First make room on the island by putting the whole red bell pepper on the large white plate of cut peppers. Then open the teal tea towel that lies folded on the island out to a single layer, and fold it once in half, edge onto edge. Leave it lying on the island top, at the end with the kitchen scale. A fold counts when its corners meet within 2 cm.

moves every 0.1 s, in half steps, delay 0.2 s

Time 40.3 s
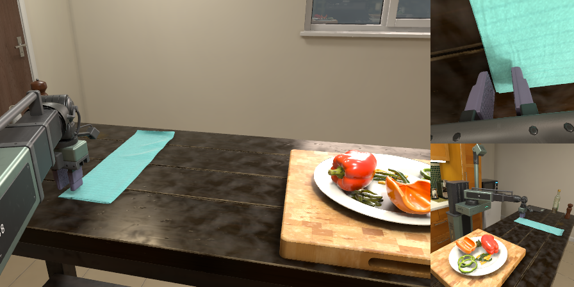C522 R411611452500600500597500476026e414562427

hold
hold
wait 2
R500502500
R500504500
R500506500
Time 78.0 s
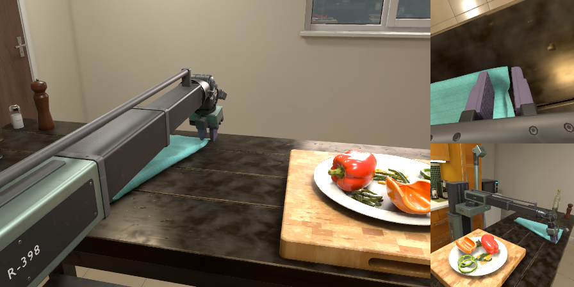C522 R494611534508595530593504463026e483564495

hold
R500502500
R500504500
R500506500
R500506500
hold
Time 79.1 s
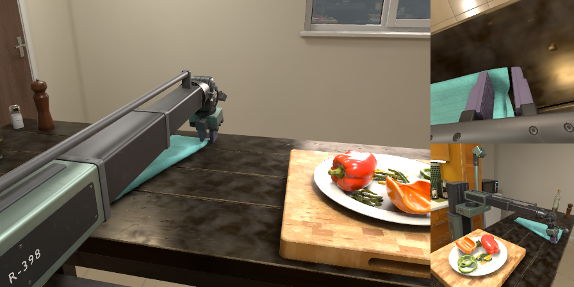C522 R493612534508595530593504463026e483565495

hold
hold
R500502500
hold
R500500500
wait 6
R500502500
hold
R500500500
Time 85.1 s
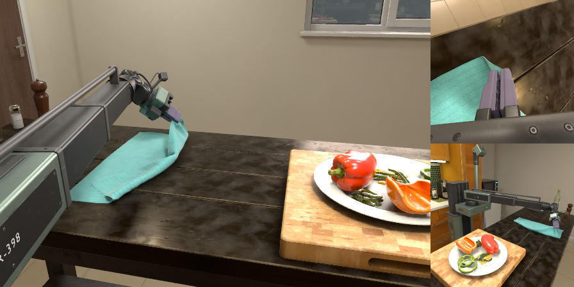C522 R469595535572566523568442454002e434563498

R428526527510492525500
R442530526510490531500
R453528523510490533500
R463526520508490534500
R473522518506490536500
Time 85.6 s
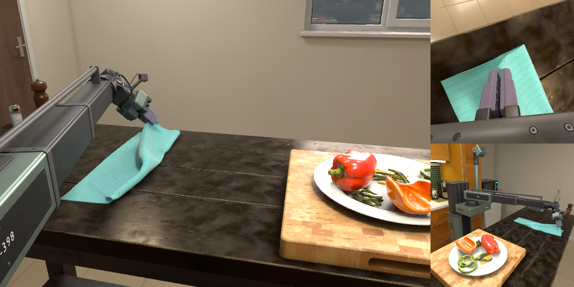C522 R447600543557575534580461454002e421563501

R479520515506490536500
R485518515506490536500
R489514513506490536500
R493510512506490536500
R497504510506490534500
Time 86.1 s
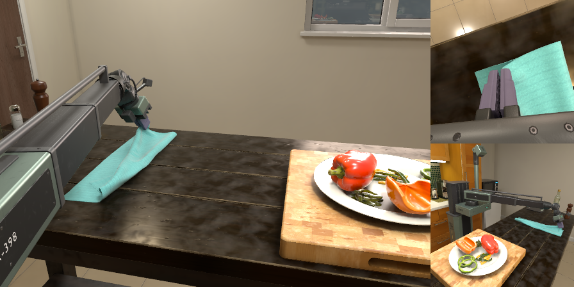C522 R440604547530585543591488460002e426563501

R499502508506492528500
R500500506505496520500
R502500504503498512500
hold
hold
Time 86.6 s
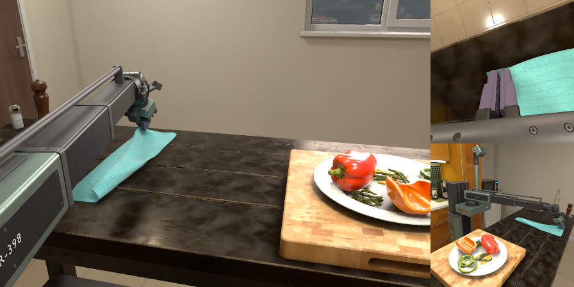C522 R439606550503587549593516466002e437563501

hold
R500502500
R500512500e500512500
R500520500e500522500
R500520500e500520500
hold
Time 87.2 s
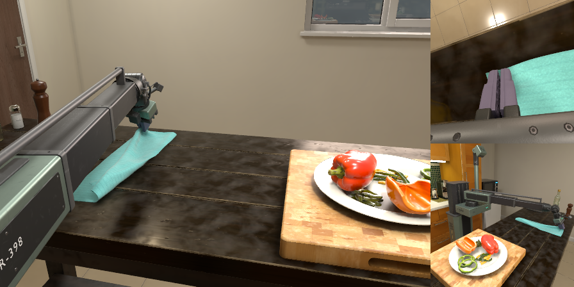C522 R439607550501587548593517467002e438564501

hold
hold
hold
R500500500500500500524
hold
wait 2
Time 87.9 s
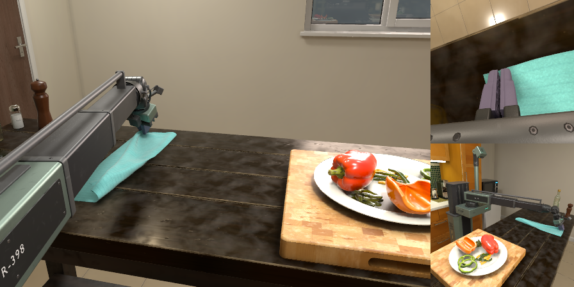C522 R439609550502587548593517467002e438566501

hold
hold
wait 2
R494498502502500500500
R488496507504500502500
R481494511506498502500
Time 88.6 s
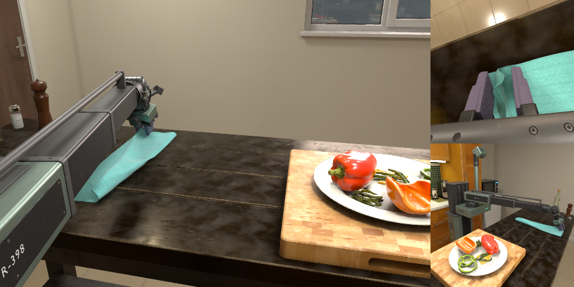C522 R439609550502587549593517467026e438566501

R475492516510498501500
R473490516510500501500
R477492513510500501500
R481492511508500501500
R485494509506500502500
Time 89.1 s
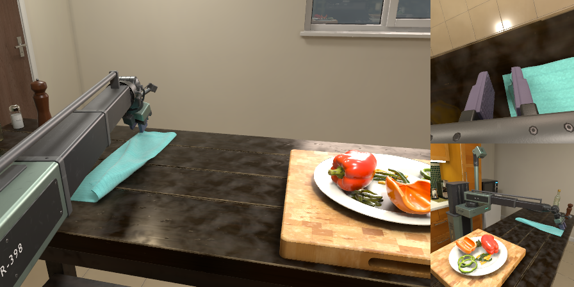C522 R433607553500583555593521469026e433566502

hold
hold
R500500500
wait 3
R500502500
R500506500
R500508500
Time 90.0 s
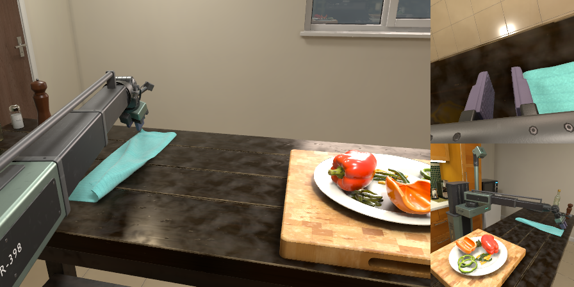C522 R430606555499582558593522469026e431566502

R500508500
R500508500
R500508500
R500508500
R500506500
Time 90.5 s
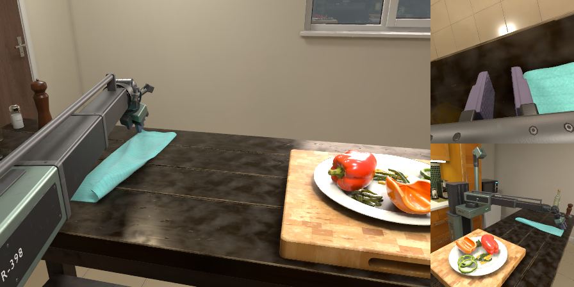C522 R430608555499582558593522469026e431568502

R500506500
R500500502
hold
hold
hold
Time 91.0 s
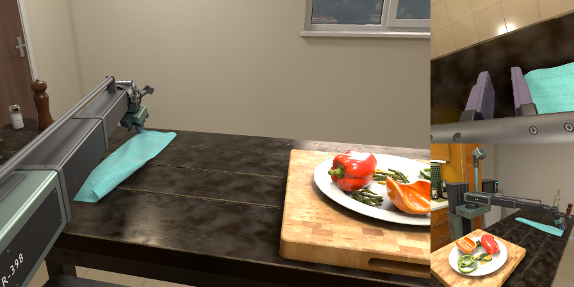C522 R430609555500581558593522470026e431570502

hold
R500498500
R500486500e500486500
R500468500e500468500
R500452500e500458498
R500446500e500456496
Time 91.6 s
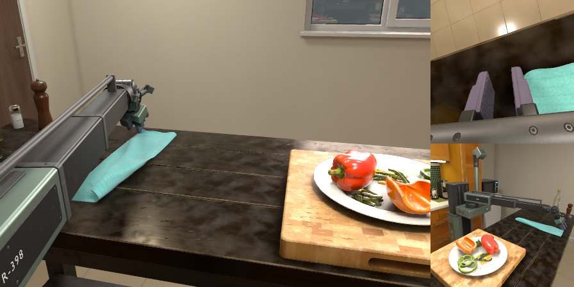C522 R430608555499582558593522469026e431568502

R500444500e500456494
R500448500e500456498
R500458500e500456504
R500474500e500470506
hold
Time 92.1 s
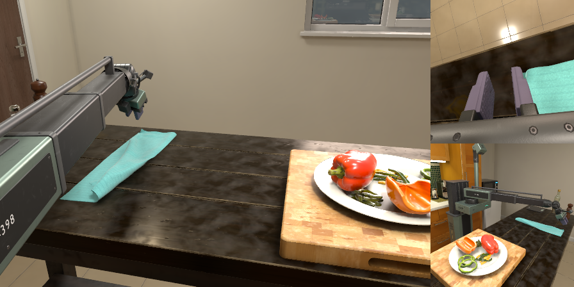C522 R431595555499581559593523470026e431556501

hold
hold
hold
R500500496
R499504478496504500500
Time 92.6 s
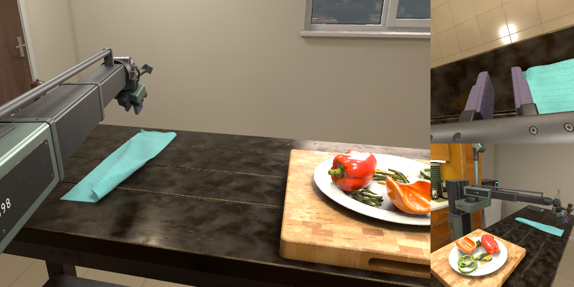C522 R431592555499582558593522469026e431552502

R497508456492508503500
R495512428486510503500
R494516406482512503500
R494516398480514505500
R494516398478516505500
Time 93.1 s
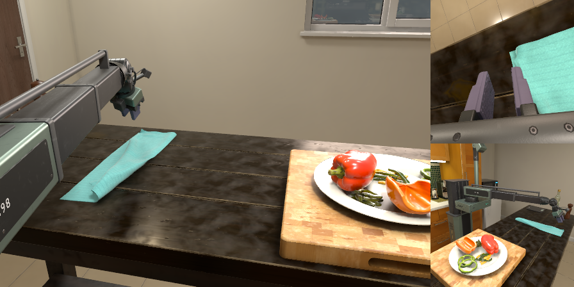C522 R430593545501585553591522464026e430552494

R494516398478516505500
R493514396478516505500
R493512396478516503500
R494512398478516503500
R493510396478514505500
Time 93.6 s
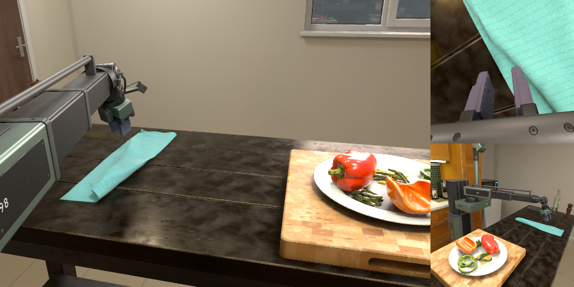C522 R428598514503594534582517446026e427552475

R493508396480514505500
R491508396480516505500
R491506396478516505500
R494504398478514505500
R494504400478514503500
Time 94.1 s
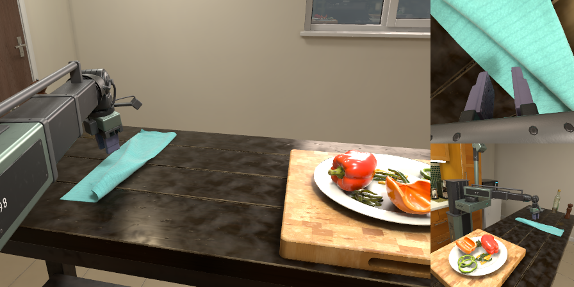C522 R426600486502599516573509432026e426552455

R493502418482512503500
R494500442488510503500
R498500470
hold
R500500500498500500500
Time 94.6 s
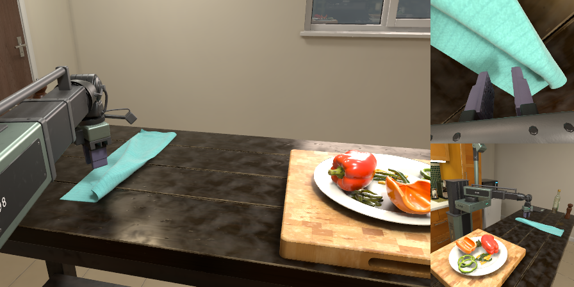C522 R424601464500600501565501424026e425552439

hold
R500502500
R500510502e502510502
R500526502e502526502
R500540500e502538500
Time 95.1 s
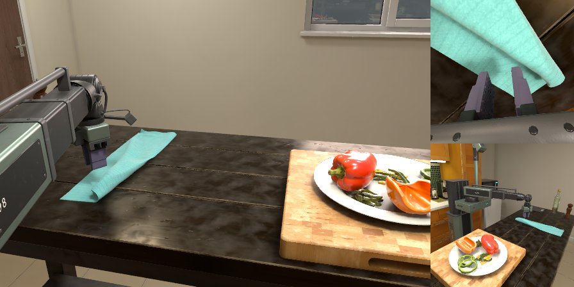C522 R424601464500600500565500424026e425552439

R500546500e502544500
R500542500e502542500
R500530500e500528500
hold
hold
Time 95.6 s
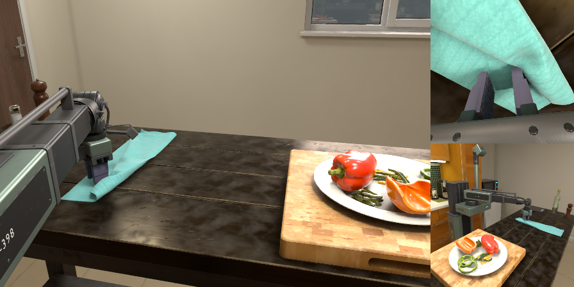C522 R424611464500600500565500424026e425562439

hold
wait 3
R500502500
R500506500
R500506500
R500504500
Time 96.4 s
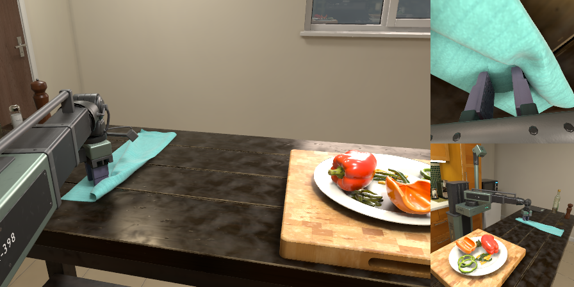C522 R424612464500600500565500424026e425563439

R500500502
hold
R500500500
hold
hold
